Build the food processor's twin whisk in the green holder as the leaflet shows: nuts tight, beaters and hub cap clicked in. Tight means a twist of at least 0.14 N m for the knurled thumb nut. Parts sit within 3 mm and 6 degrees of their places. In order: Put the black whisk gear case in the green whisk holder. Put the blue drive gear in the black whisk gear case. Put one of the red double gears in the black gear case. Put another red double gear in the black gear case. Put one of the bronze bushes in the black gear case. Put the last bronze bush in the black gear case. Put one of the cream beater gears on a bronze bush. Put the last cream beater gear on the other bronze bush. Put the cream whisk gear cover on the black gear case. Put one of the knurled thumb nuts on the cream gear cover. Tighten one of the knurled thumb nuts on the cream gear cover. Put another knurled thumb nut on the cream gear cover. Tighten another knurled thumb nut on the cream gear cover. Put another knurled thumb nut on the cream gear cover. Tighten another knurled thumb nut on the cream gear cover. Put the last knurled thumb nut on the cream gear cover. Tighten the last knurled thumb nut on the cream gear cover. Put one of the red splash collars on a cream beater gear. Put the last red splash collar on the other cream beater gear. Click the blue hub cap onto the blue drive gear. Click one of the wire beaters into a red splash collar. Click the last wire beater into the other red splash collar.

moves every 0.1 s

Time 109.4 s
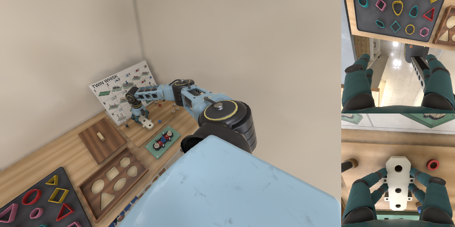C551 R453661374500600500564500577040t518473630i519529631m481528631r481472631e519579345 L396599195500600500556500583112t519566631i519434631m481434631r481566631e431558128 E444551

R506469496500506500500
R510466491500514500500
R517467485500523500500
R526475478499531500500
R534484473499536500500
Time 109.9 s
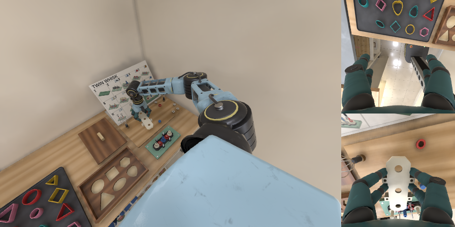C551 R460649369499600501583500556040t518473630i519529631m481528631r481472631e530573349 L396599195500600500556500583112t519566631i519434631m481434631r481566631e431558128 E444551

R538492469499538499500
R540496468499539499500
R540499469499539499500
R540500469499539500500
R540500470499539500500
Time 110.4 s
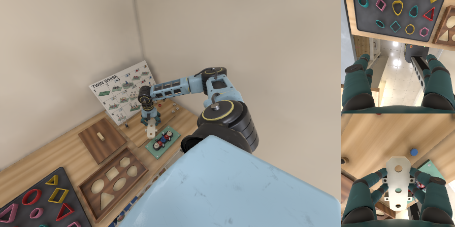C551 R476647356500600501600500501040t518473630i519529631m481528631r481472631e547568349 L396599195500600500556500583112t519566631i519434631m481434631r481566631e430558128 E444551

R541500470498539500500
R541500471498539499500
R540500472498538499500
R538502475499536499500
R533505479499532500500
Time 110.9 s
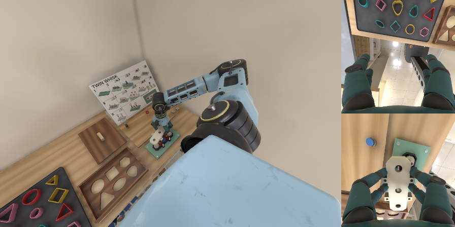C551 R493648344500600500585500447040t518473630i519529631m481528631r481472631e561560346 L396599195500600500556500583112t519566631i519434631m481434631r481566631e430558128 E444551

R523510485499523500500
R513513491499514500500
R506511496
R502506499
hold
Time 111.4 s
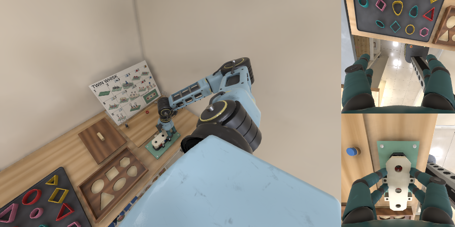C551 R497652341500600499575499433040t518473630i519529631m481528631r481472631e563558345 L396599195500600500556500583112t519566631i519434631m481434631r481566631e430558128 E444551

hold
hold
R501500499
R501502499
R500503499
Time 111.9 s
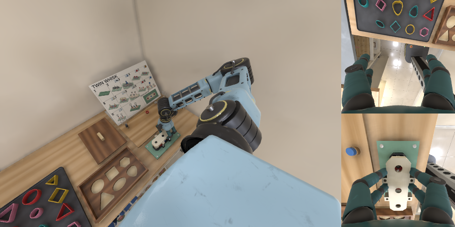C551 R497652341500600499575499434040t518473630i519529631m481528631r481472631e563558345 L396599195500600500556500583112t519566631i519434631m481434631r481566631e430558128 E444551

R500503499
R501504499
R501504499
R501506499
R501508500
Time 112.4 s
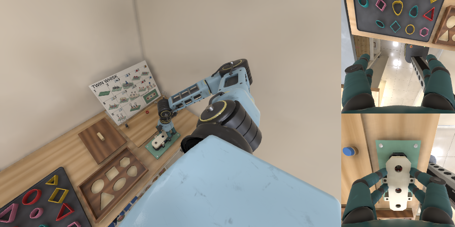C551 R497654341500600499575500434040t518473630i519529631m481528631r481472631e562560345 L396599195500600500556500583112t519566631i519434631m481434631r481566631e430558128 E444551

R501511500
R501513500
R501513499500500500500
R501512499
R501509499
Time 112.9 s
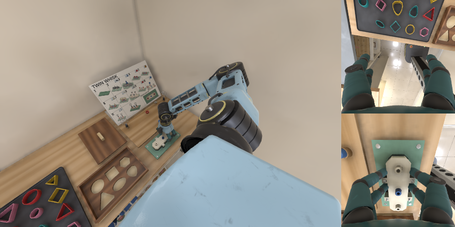C551 R497660341500600499575499433040t518473630i519529631m481528631r481472631e561562346 L396599195500600500556500583112t519566631i519434631m481434631r481566631e430558128 E444551

R501507499
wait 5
Rt500511498i500482495m500482495r500517496
Rt500502499i500496499m500496499r500504499
Rt500498500i500502500m500502500r500498500
R500499500t500497500i500503500m500503500r500497500
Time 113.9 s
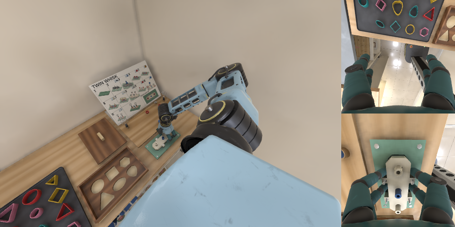C551 R497661341500600499575499433044t518471630i519531631m481530631r481470631e560563346 L396599195500600500556500583112t519566631i519434631m481434631r481566631e430558128 E444551

R500492500t500495500i500505500m500505500r500495500
R501483500t500494500i500505500m500505500r500494500
R502474502500497500500t500496500i500503500r500496500
R503471505499492500500m500502500
R506477515498481501500
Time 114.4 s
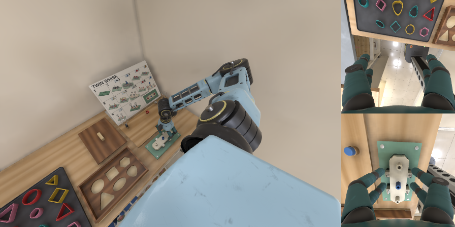C551 R497653342500600499578499438054t518465630i519535631m481535631r481465631e563559345 L396599195500600500556500583112t519566631i519434631m481434631r481566631e430558128 E444551

R510486526497469502500
R514495537496458502500
R516498544495451502500
R517498549494448501500
R517498550494446500500
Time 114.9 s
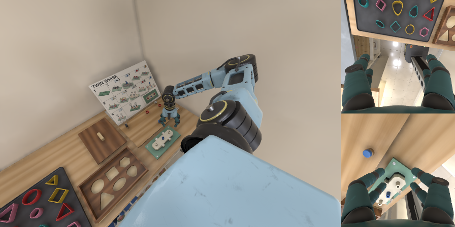C551 R503650359501600491600499499054t518465630i519535631m481535631r481465631e565555344 L396599195500600500556500583112t519566631i519434631m481434631r481566631e430558128 E444551

R517498551494446499500
R516498552495446499500
R516499552495446498500
R514499552496447497500e476517508
R512502548497451496500e475515507
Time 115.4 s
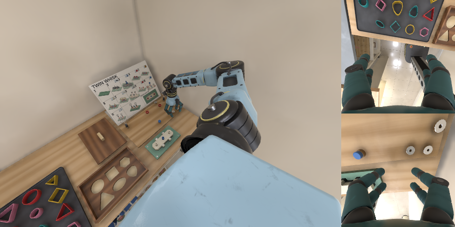C551 R510650382512598487570500571054t518465630i519535631m481535631r481465631e559561347 L396599195500600500556500583112t519566631i519434631m481434631r481566631e430558128 E444551

R510505541498457496500
R507511527499469497500
R504514514500481498500
R502512505
hold
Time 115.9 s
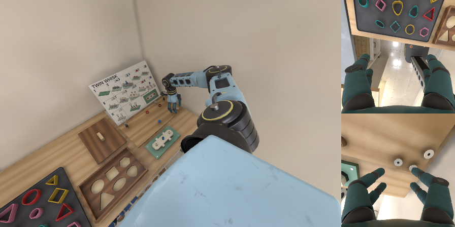C551 R512654392519598491541501591054t518465630i519535631m481535631r481465631e551566348 L396599195500600500556500583112t519566631i519434631m481434631r481566631e430558128 E444551

R501502499
hold
hold
R500505499t500506500i500494500m500494500r500506500
R500511499t500503500i500495500m500495500r500505500
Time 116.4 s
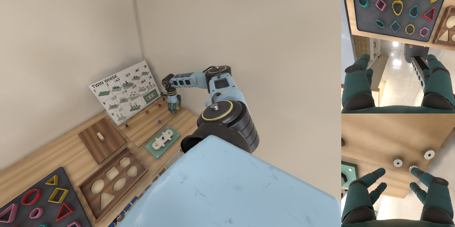C551 R512656392519598491540500591049t518468630i519533631m481533631r481467631e550567348 L396599195500600500556500583112t519566631i519434631m481434631r481566631e430558128 E444551

R500517499t500513498i500479496m500479496r500521496
R500519499t500504500i500495500m500495500r500505500
R500517499t500504501i500496501m500496501r500504501
R501513499t500503500i500494499m500494499r500505499
R501507499t500515496i500476492m500476492r500523492
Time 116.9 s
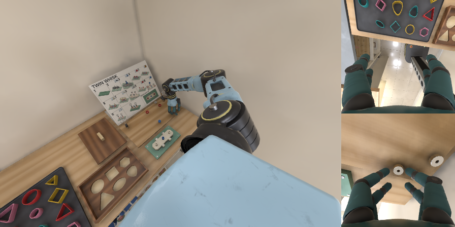C551 R512663392519598491540500591027t518477630i519520630m481520630r481480630e547570348 L396599195500600500556500583112t519566631i519434631m481434631r481566631e430558128 E444551

Rt500504500i500494499m500494499r500506499
Rt500497502i500508503m500508503r500492503
R500500499t500495502i500512503m500514504
hold
Rt500505500i500496500m500496500r500504500
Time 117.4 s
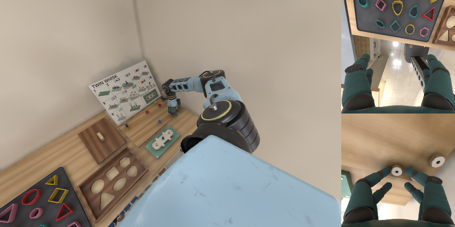C551 R512664392519598492540500591031t518476631i519524631m481522631r481478631e547571348 L396599195500600500556500583112t519566631i519434631m481434631r481566631e430558128 E444551

Rt500505500i500495500m500496500r500505500
Rt500505500i500495500m500496500r500505500
Rt500505500i500495500m500496500r500505500
Rt500505500i500495500m500496500r500505500
Rt500503500i500495500m500496500r500505500
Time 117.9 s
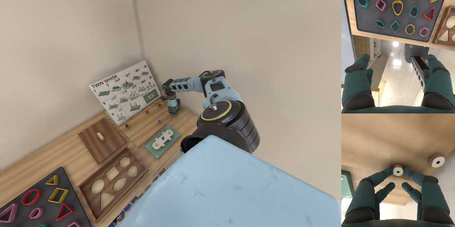C551 R512664392519598492540500591017t518483632i519517632m481515631r481486631e547571348 L396599195500600500556500583112t519566631i519434631m481434631r481566631e430558128 E444551

Rt500500499i500500499m500496500r500505500
Ri500500499m500496500r500505500
Rm500496500r500505500
Rm500496500r500505500
Rt500499500m500496500r500505500
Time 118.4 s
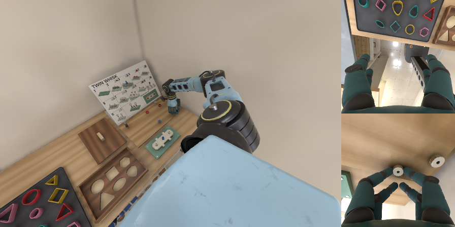C551 R512664392519598492540500591019t518483631i519518631m481510631r481493631e547571348 L396599195500600500556500583112t519566631i519434631m481434631r481566631e430558128 E444551

Rm500496500
Rm500496500
Ri500499500m500499500r500502499
Rt500505499i500493498m500494497r500508496
Rt500508497i500487495m500488494r500513493
Rt500509497i500485495m500486493r500515493
Rr500514493
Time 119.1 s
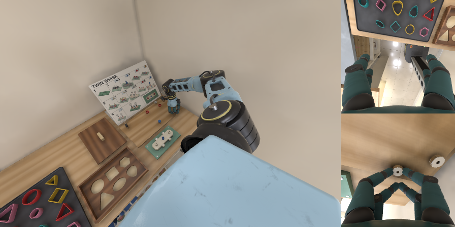C551 R512664392519598492540500591015t518484630i519515630m481507631r481496631e547571348 L396599195500600500556500583112t519566631i519434631m481434631r481566631e430558128 E444551

Rt500508497r500514493
Ri500487495
hold
hold
R501492499
R501484499500499500500
